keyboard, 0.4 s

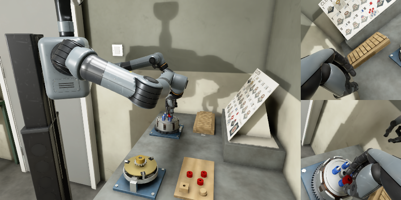R 106 399 1033, 1 100 -1, -18 1 98, 20, tips 16 29 123, 25 66 125, 6 65 124, -13 40 62. L 139 319 1284, 0 100 1, -96 0 30, 13, tips 17 -32 124, 25 -62 124, 6 -61 124, -13 -40 66. Base. Camera 524, 0 30 95, 100 1 0

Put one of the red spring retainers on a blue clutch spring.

R> d1 f5 q39 x5 thumb 1 3 0 middle 0 -2 0 ring 0 0 3
